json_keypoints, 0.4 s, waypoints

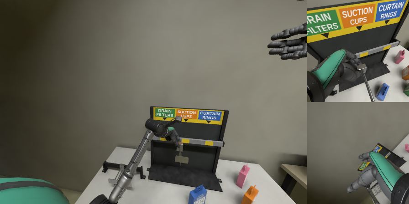R 408 -59 785, 14 99 0, 94 -14 -30, 96, tips 15 -12 123, 21 106 124, 4 106 125, -13 107 122, -28 104 102. L 562 171 316, 19 -48 -86, -94 -34 -1, 11, tips 15 -33 124, 24 -59 126, 7 -59 126, -10 -43 56, -22 -42 51. Base. Head 30 16. Camera 85 47 696, 83 48 -28, 50 -86 0
{"right": {"points": [390.5, -178.2, 785.4, 353.0, -51.4, 802.5, 462.4, -67.4, 767.2], "thumb": [15.0, -12.0, 123.1], "index": [21.1, 105.6, 124.2], "middle": [4.0, 106.3, 125.3], "ring": [-12.5, 106.7, 121.6], "little": [-28.1, 104.4, 102.2]}, "left": {"points": [539.5, 228.4, 419.1, 547.0, 165.3, 316.1, 576.5, 176.1, 316.4], "thumb": [14.8, -32.7, 124.4], "index": [24.0, -58.9, 125.7], "middle": [6.6, -59.3, 125.6], "ring": [-10.1, -43.2, 55.8], "little": [-22.1, -42.0, 50.6]}, "base": [0.0, 0.0, 0.000], "head": [0.528, 0.280]}

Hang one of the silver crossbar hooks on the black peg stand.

{"right": {"points": [390.1, -178.3, 785.2, 352.7, -51.5, 802.2, 462.0, -67.5, 766.9]}, "left": {"points": [631.7, 95.0, 440.4, 645.2, 33.4, 337.8, 663.9, 40.5, 338.0], "thumb": [16.9, -49.8, 118.7], "index": [21.8, -49.7, 122.6], "middle": [6.1, -49.9, 121.6], "ring": [-10.2, -43.4, 55.7], "little": [-21.7, -42.0, 50.5]}, "base": [0.1, 0.1, 0.000]}
